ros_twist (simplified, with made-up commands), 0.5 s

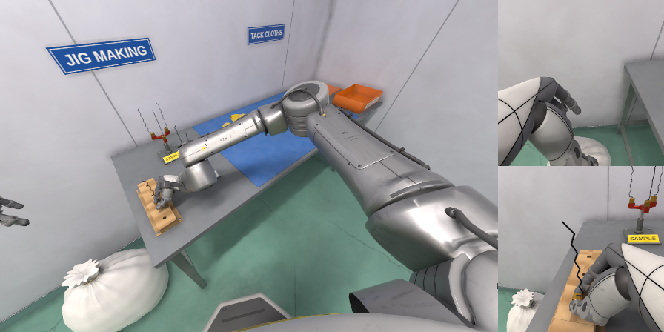R 512 237 45, -27 60 -75, 91 42 0, 1, tips 16 36 134, 18 60 135, 7 47 77, -11 44 69. L 465 526 163, 19 -35 -92, -69 -72 13, 49, tips 11 -6 134, 16 -96 136, 7 -47 80, -11 -43 71. Base. Camera 134 -13 553, 69 -14 -71, -20 -98 0

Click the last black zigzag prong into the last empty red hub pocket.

right_twist: {linear: {x: 0.001, y: -0.006, z: 0.045}, angular: {x: 0.00, y: 0.00, z: 0.00}}
right_gripper: {position: 0.000}
right_thumb: {thumb_x: 0.000, thumb_y: 0.000, thumb_z: 0.000}
right_index: {index_x: 0.000, index_y: 0.000, index_z: 0.000}
right_middle: {middle_x: 0.000, middle_y: 0.000, middle_z: -0.009}
right_ring: {ring_x: 0.000, ring_y: 0.001, ring_z: -0.009}
left_twist: {linear: {x: 0.000, y: 0.000, z: 0.000}, angular: {x: 0.00, y: 0.00, z: 0.00}}
left_gripper: {position: 0.049}
left_thumb: {thumb_x: 0.000, thumb_y: 0.000, thumb_z: 0.000}
left_index: {index_x: 0.000, index_y: 0.000, index_z: 0.000}
left_middle: {middle_x: 0.000, middle_y: 0.000, middle_z: 0.000}
left_ring: {ring_x: 0.000, ring_y: 0.000, ring_z: 0.000}
cmd_vel: {linear: {x: 0.000, y: 0.000}, angular: {z: 0.000}}
